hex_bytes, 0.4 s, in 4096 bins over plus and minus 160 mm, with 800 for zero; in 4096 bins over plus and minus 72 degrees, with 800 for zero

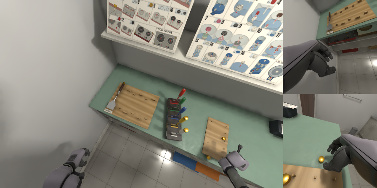R 695 930 -66, 22 94 27, 78 0 -63, 39, tips 15 19 124, 23 74 125, 5 74 125, -11 40 66, -27 38 59. L -339 779 -64, 3 98 -21, 7 -21 -98, 26, tips 15 -26 124, 22 -68 126, 5 -68 126, -11 -40 66, -27 -38 59. Base. Camera 993, 0 90 44, 100 0 0

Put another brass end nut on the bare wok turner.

84C82093880080080097E80080D800800800800800800800800800800800800800800800800800800800B8D800800800800800800800800800800800800800800800800800800
